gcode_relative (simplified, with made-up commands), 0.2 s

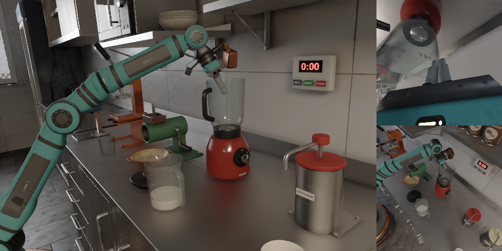R 888 -408 309, 36 -27 -89, 50 87 -6, 8. Camera 185 -1214 451, 53 81 -25, 83 -56 -6

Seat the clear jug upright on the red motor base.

G91 G1 X0.2 Y-0.3 Z-1.6 A0.4 B-0.2 C0.0 S0.0
